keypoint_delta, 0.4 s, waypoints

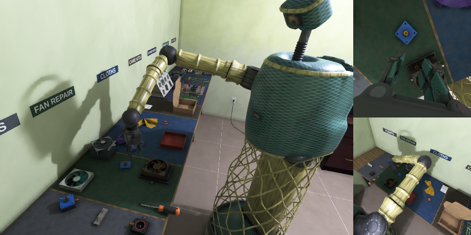R -191 727 884, 4 100 3, 85 -5 52, 44. Base. Camera 858, 3 48 88, 100 -6 0

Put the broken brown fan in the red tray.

R564520456505500502505497501 B500500500
